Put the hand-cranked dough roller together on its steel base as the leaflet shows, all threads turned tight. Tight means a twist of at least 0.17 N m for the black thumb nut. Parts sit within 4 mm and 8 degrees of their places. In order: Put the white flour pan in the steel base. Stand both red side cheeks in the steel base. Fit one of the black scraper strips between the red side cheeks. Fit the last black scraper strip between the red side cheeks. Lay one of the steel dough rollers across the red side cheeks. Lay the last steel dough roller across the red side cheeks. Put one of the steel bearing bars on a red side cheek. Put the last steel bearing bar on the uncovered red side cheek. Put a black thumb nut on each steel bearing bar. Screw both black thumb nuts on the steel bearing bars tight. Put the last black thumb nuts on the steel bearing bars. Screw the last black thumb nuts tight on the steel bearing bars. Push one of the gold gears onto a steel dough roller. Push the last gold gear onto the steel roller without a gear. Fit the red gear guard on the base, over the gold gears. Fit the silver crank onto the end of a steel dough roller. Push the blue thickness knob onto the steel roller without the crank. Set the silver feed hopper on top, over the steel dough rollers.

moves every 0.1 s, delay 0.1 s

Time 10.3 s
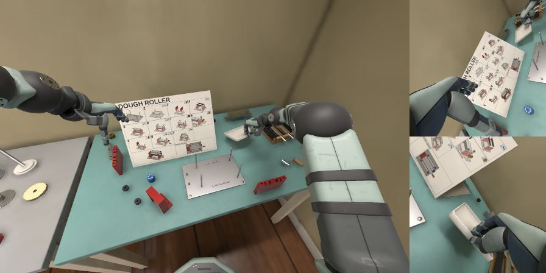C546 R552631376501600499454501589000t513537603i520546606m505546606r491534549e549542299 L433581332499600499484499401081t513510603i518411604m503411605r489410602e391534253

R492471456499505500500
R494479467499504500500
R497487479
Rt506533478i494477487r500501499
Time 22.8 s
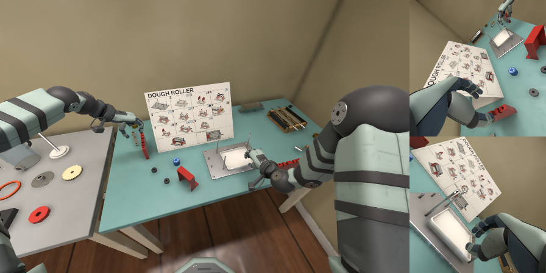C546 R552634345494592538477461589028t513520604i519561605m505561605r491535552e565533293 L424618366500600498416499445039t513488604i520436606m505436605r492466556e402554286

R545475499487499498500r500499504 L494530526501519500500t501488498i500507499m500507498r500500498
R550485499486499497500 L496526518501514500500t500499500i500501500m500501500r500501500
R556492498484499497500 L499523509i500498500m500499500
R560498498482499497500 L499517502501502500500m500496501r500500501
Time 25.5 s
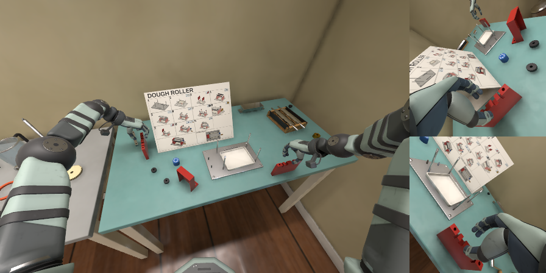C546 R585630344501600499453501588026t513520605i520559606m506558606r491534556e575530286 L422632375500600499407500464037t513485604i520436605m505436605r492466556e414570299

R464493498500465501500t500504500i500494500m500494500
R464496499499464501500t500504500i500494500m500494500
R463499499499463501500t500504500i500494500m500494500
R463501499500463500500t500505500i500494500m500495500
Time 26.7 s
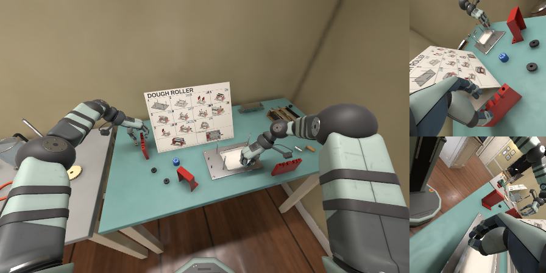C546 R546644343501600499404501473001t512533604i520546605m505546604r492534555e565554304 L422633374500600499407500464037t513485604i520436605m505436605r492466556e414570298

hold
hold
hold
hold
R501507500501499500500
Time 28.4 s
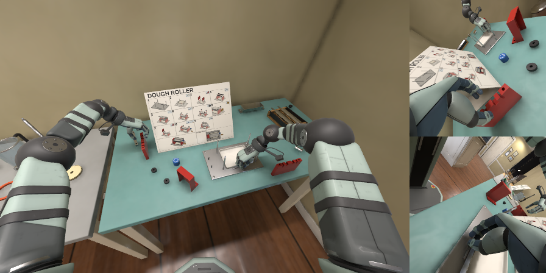C546 R545652348501600500404501473002t512532605i520547605m505547605r492534555e566563307 L422632375500600499407500464037t513485604i520436605m505436605r492466556e414570299

hold
hold
R502493494t500496500i500503500m500503500
R503486490t500493500i500507500m500507500
R505477491500502500500t500490500i500510500m500510500
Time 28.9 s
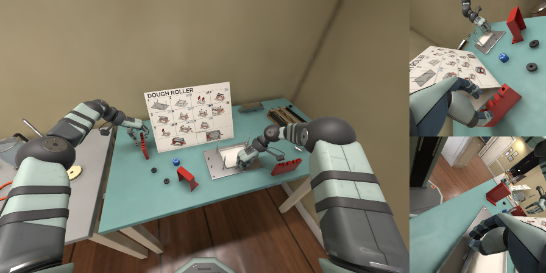C546 R545650346501600501404501473007t512529605i520549605m505549605r492534555e565559306 L422633374500600499407500464037t513485604i520436605m505436605r492466556e414570298

R507472493500507500500t500489500i500511500m500511500
R518471496500517500500t500488500i500511500m500512500
R528474497500526501500i500508500m500508500
R535478498500533501500
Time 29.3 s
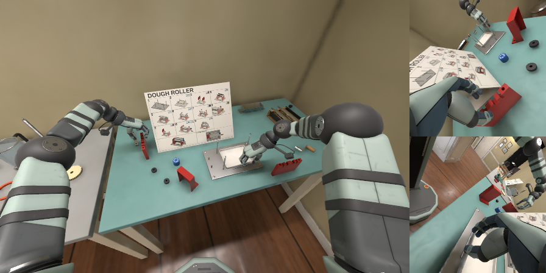C546 R552639345501600501400501494033t512517605i520562605m505563605r492534555e568547301 L422633374500600499407500464037t513485604i520436605m505436605r492466556e414570299

R538481497500536500500
R538486497500537500500
R538489498500537500500e511482484
R537491498499536500500e508485486
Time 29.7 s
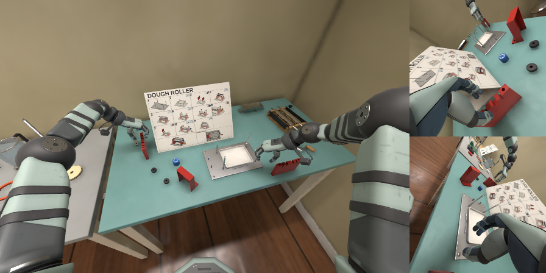C546 R567633344501600500411501546036t512515605i520564605m505564605r492534555e574537293 L422632375500600499407500464037t513485604i520436605m505436605r492466556e414570299

R538491498499536500500e506485486
R538491498500537500500
R537491497500536500500
R534492497500534500500
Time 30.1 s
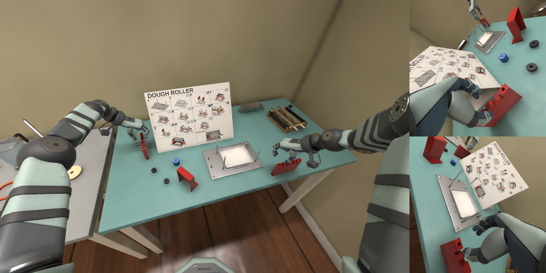C546 R583629344500600499446501584037t512515605i520564605m505564605r492534555e576530286 L422633375500600499407500464037t513485604i520436605m505436605r492466556e414570299

R529495498500529499500
R518505499500518499500
R509514499500508499500
R503513499500502500500
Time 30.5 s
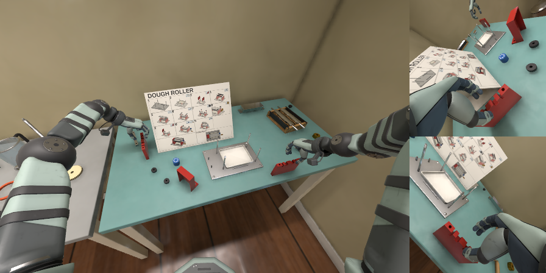C546 R591631344501600499472501596037t512515605i520564605m505564605r492534555e576530286 L422633375500600499407500464037t513485604i520436605m505436605r492466556e414570299

hold
hold
hold
hold
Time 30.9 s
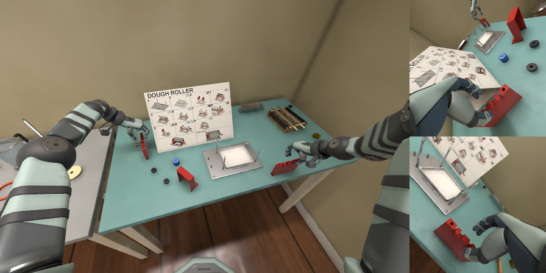C546 R591632344500600499473501596037t512515605i520564605m505564605r492534555e577530286 L422633375500600499407500464037t513485604i520436605m505436605r492466556e414570299

hold
hold
R499511499t501503500i500498500m500498500 L500511498t500498500i500502500m500502500
R499522499t501506500i500495500m500495500 L499522498501500501500t500494500i500505500m500505500
R499523499m500495500 L499524499
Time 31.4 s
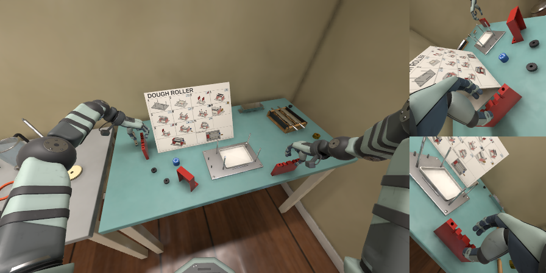C546 R591635344501600499472501596035t512516605i520563605m505563605r492534555e578533288 L422636375500600499407500464036t513485604i520437605m505437605r492466556e414573300

R499516500t500505500i500495500m500495500 L500517499t500495500i500505500m500505500
R500509499t500504500i500495500m500495500 L501510498t500496500i500505500m500505500
R500504498t500504500i500495500m500495500 L500504497t500496500i500505500m500505500
R500501498t500504500i500495500m500495500 Lt500496500i500505500m500505500
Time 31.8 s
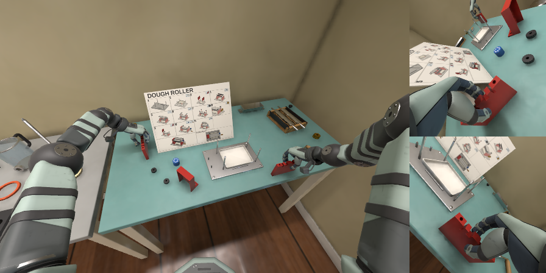C546 R591642344501600499472501596022t513522605i520557605m505557605r492534555e579536290 L422642375499600500407499464023t513479605i520443605m505443605r492466556e415576299

Rt500504500i500495500m500495500 Lt500496500i500505500m500505500
R500500499500500499500t500504500i500495500m500494500 Lt500496500i500505500m500505500
Rt500505500i500495500m500494500 Lt500496500i500506500m500505500
Rt500505500i500495500m500494500 Lt500496500i500506500m500505500
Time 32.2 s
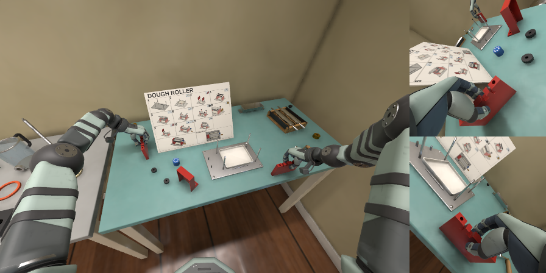C546 R591642344501600499472502596012t513526605i520551605m505551606r492534555e578536290 L421642375499600500407499464013t513474605i520449606m505449605r492466556e415577300

Rt500504499i500498500m500497499 Lt500499500i500501500m500501500
Rt501514495i499494497m499494496r500500498 Lt500490497i499504498m500504498r500500499
Rt502522491i498491496m499490494 Lt502480492i498508496m499507495r500500497
Rt502525489i498489495m499489494r500500497 Lt502475489i498511495m499511494
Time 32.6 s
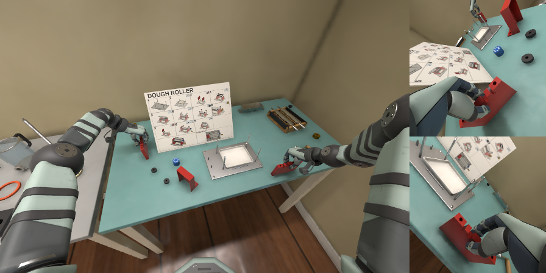C546 R591642344501600499472502596010t513527605i520549605m505549605r492534555e578536291 L421642375499600500407499464010t513473605i520450606m505450605r492466555e415577300

Ri498488496m499488494 Lt502477490
R500498499r500500498 L500497498i498513495m500512495r500500498
R500492499t503523490i498488495r500500498 L500491497r500500498
R499484499r500500498 L501484497r500500498
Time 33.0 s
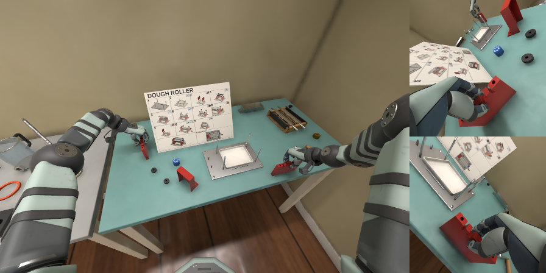C546 R591642343501600499472502596008t513528604i520550606m504549605r492534552e578536290 L421642375499600500407499464009t513471604i519450605m506450605r492466552e414576299

R499473499 L501472497
R500464498r500500498 L500464497m498512494r500500498
R500464498 L500464497
R500472498 L501472497
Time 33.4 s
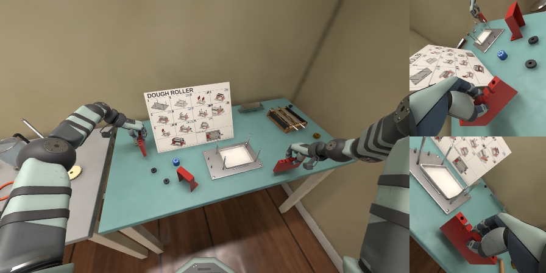C546 R591631343501600499473502596008t513528604i520550605m504549605r492534550e575528284 L421631375499600500407499464009t513472604i519451605m506450605r492466550e413568298

R500484499t502523490m501488494r500501498 L501483497t503478491r500499498
hold
hold
hold
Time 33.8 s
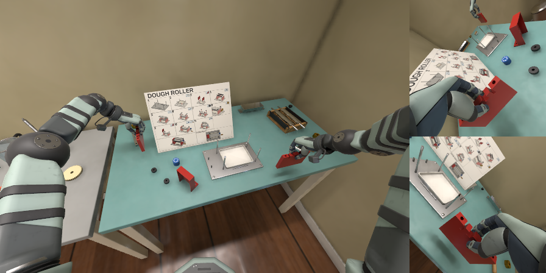C546 R591626344501600499473502596008t513528604i520549605m506549605r492535548e574526283 L422626375499600500407499464009t513472604i519451605m506451605r492465548e414566298

Rr500501499 Lr500499499
hold
hold
hold
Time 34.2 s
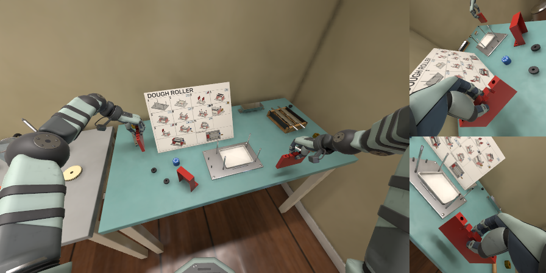C546 R591626344501600499473502596008t513528604i520549605m506549605r492536547e574526283 L421626375499600500407499464009t513472604i519451605m506451605r492464547e413566298

hold
Re512500494
Re525499485
Re532500480
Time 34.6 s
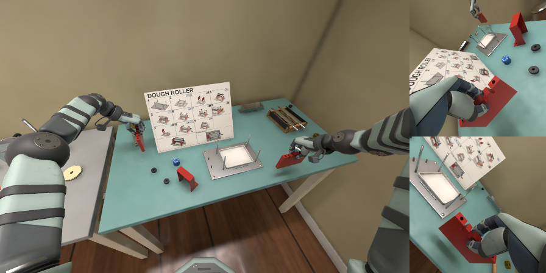C546 R591626344501600499472502596008t513528604i520549605m506549605r492536547e580526279 L422626375499600500407499464009t513472604i519451605m506451605r492464547e414566297

Re532503480
Re532507481
R500497499e531510482
Re529513484
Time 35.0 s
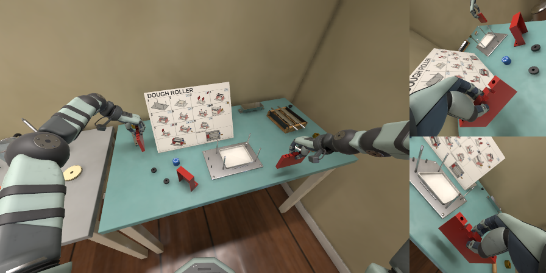C546 R591626344501600499472502596008t513528604i520549605m506549605r492536547e593527270 L421626375499600500407499464009t513472604i519451605m506451605r492464547e413566298

R497492501501496500500 L500491498
R492486504501491500500 L500479497
R486477509500481500500 L502463496
R479471514500473500500 L504450495
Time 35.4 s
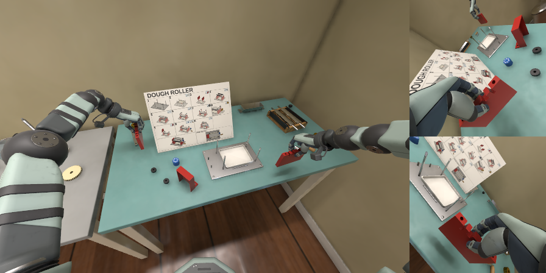C546 R588621346501600499459501591008t513528604i520549605m506549605r492536547e596528268 L422619375499600500407499464009t513472604i519451605m506451605r492464547e414562297

R475471517500467500500 L515445490500501500500
R474475518500464500500 L529448483
R473483519500462499500 L543463476500501501500
R473489519500462500500 L551478472500502501500
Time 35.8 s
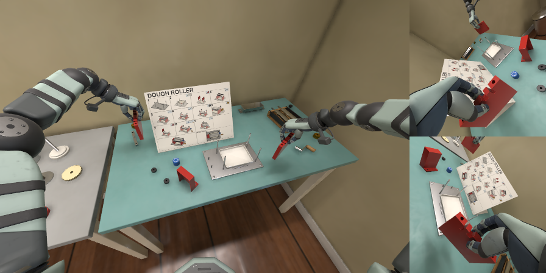C546 R578611354502600500420502561008t513528604i520549605m506549605r492536547e592532276 L432599370499600500406499465009t513472604i519451605m506451605r492464547e414546290

R472493520500462500500 L556491470500502500500
R472494520500463500500 L557497470500502499500
R471495520500463499500 L558498472500502499500
R473495519500464499500 L559498476500502500500
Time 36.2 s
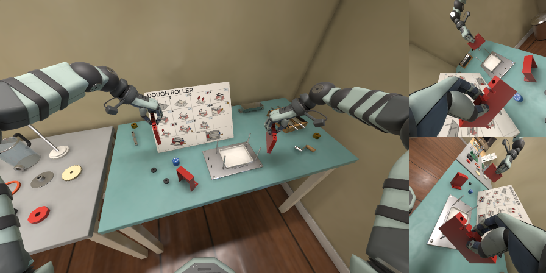C546 R566609363502600500401502510008t513528604i520549605m506549605r492536547e587546292 L456597358499600500405499468009t513472604i519451605m506451605r492464547e412538284

R477496515500468500500e472552537 L562498481500502500500
R483499511500475500500e468545529 L563498487500502500500
R489503505500485500500e474533519 L563498493500502500500
R494510500500494500500e484522511 L564498499500502499500
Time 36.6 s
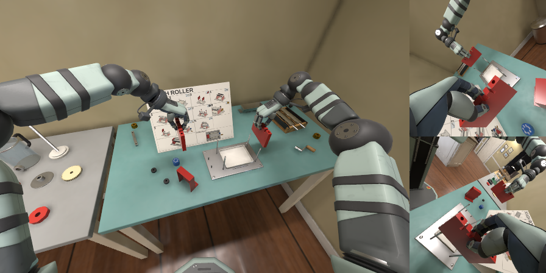C546 R558610369502600500404502473008t513528604i520549605m506549605r492536547e576563304 L482597353498600500404498470009t513472604i519451605m506451605r492464547e422536287

R499509497e495510504 L564498503500502499500
L564499505501502500500
L559505505501502500500t502478491i499512496m498513494
L553514505501502500500
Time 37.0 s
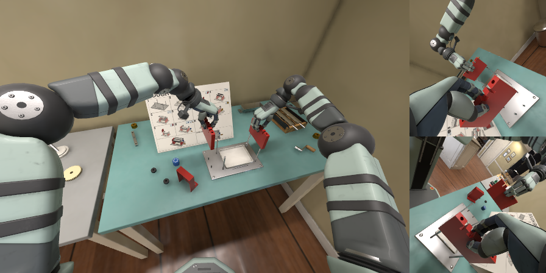C546 R558613369502600500404502473008t513528604i520549605m506549605r492536547e575565304 L508598356498600500404498473009t513472604i520450605m506451605r492464547e441539294

L534523503
L513529501
L499527499500500499500m501511494
L496521498
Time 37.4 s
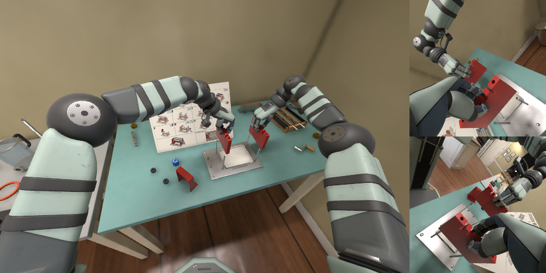C546 R558613369502600500404502473008t513528604i520549605m506549605r492536547e575564304 L517610357498600500403498474008t513472604i521451606m504451605r492464547e448545298

L498511498
L499504498
Li497511495m498512493
hold
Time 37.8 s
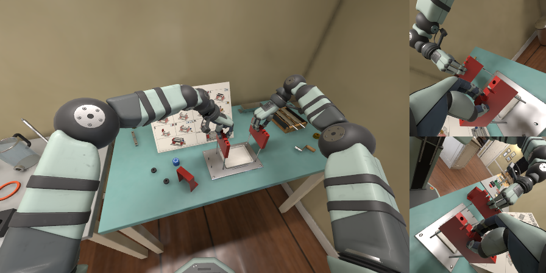C546 R558613369502600500404502473008t513528604i520549605m506549605r492536547e575564304 L517613357498600500403498475009t513472604i521451606m506451605r492464547e448547299

hold
hold
hold
hold
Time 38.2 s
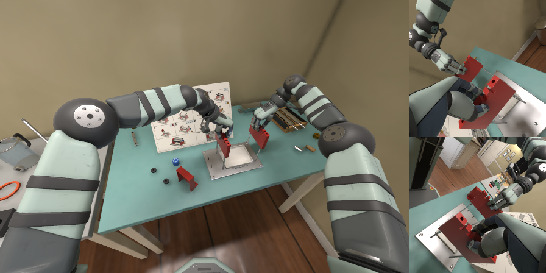C546 R558613369502600500404502473008t513528604i520549605m506549605r492536547e575564304 L517613357498600500403498474008t513472604i520451605m503451605r492464547e448547299

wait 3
L498497498t501478491m501511495
Rt503523491
L498498498
hold
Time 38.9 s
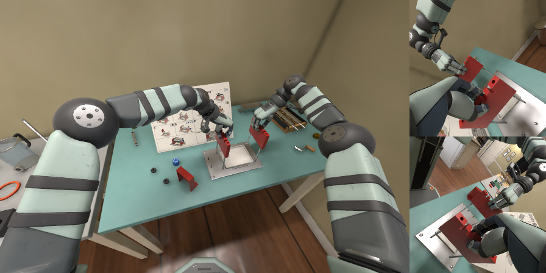C546 R558613369502600500404502473008t513528604i520549605m506549605r492536547e575565304 L517613357498600500403498474009t513472604i520451605m505451605r492464547e448547299

hold
R498499497500499500500 L498499499
R497499497 L498500500501501500500
R497499497500499500500 L498500500
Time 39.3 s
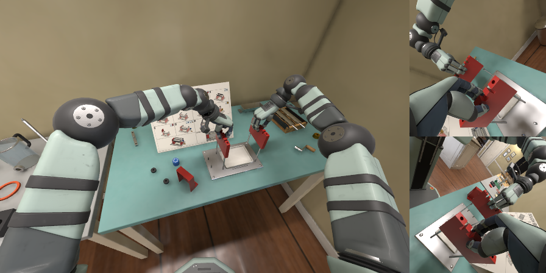C546 R558613369502600500404502472008t513528605i520549605m506549605r492536547e574566305 L517613358498600501403498475009t513472604i520451605m505451605r492464547e448547299

hold
hold
hold
hold
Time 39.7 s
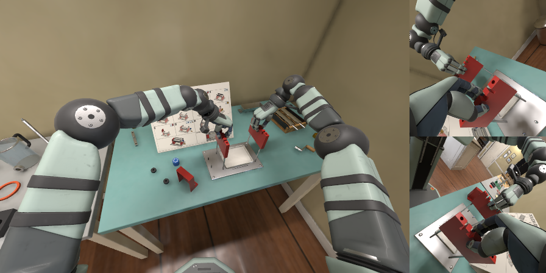C546 R558613369502600500404502471008t513528605i520549605m506549605r492536547e574566305 L517614358498600501403498475009t513472604i520451605m505451605r492464547e448547299

hold
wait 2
R498498496 L499500498500500499500
R498498496501499499500 L499502498
L499503498
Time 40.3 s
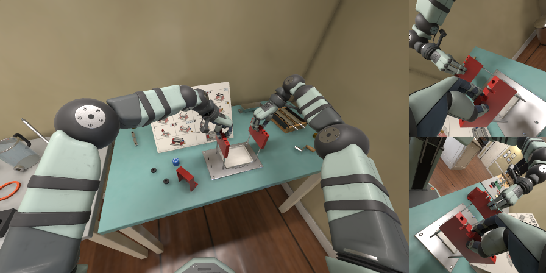C546 R558613370502600500404502471008t513528605i520549605m506549605r492536547e574566305 L517614358499600501403499475009t513472604i520451605m505451605r492464547e448548300

L499502498e501508504
L499503498
L498504498
L498503498
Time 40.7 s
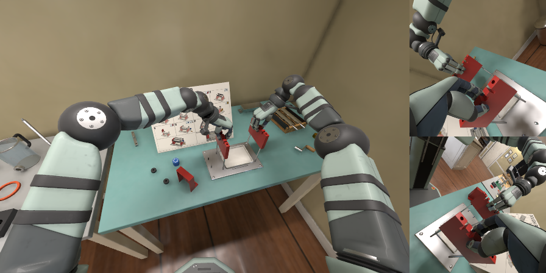C546 R558614370503600501404503470008t513528605i520549605m506549605r492536547e574566305 L517617358499600501403499475009t513472604i520451605m505451605r492464547e447550301

hold
hold
hold
hold
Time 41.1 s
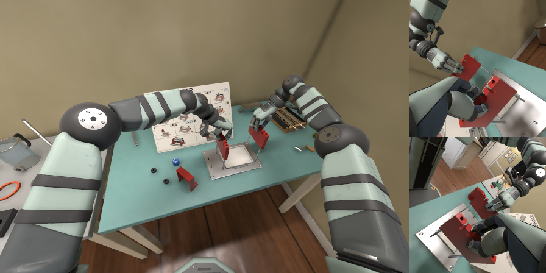C546 R558614370503600501404503471008t513528605i520549605m506549605r492536547e574566305 L517617358499600501403499475009t513472604i520451605m505451605r492464547e447550301

hold
L499500498
L499503498501499500500
L499506498
L498507498
L498509498
